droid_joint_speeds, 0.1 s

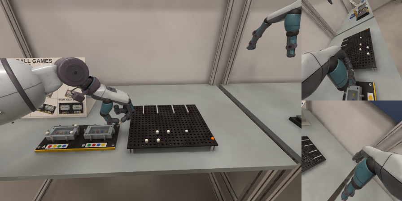R joints 55 89 18 94 89 -90 4, 603 -676 1138, 0 0 -100, 100 0 0, 119, tips 21 -14 152, 30 130 154, 6 130 155. L joints 125 30 -86 100 100 -58 -17, 710 -96 885, 0 -1 -100, -10 99 -1, 0, tips 24 -44 133, 27 -70 136, 9 -55 82. Torso joints 275. Base. Head -23 31. Camera 262 -35 1247, 79 -34 -52, -39 -92 0

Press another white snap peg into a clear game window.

[-0.01, 0.01, -0.01, 0.00, 0.01, 0.02, 0.00, 0.00, 0.000, 0.000, 0.000, 0.000, 0.000, 0.000, 0.000, 0.000, 0.000, -0.08, 0.21, 0.12, -0.27, 0.32, -0.28, -0.72, 1.00, 0.003, -0.011, 0.000, 0.003, 0.016, -0.010, 0.000, 0.000, 0.000, 0.002, 0.000, 0.000, 0.00, 0.00, 0.00]
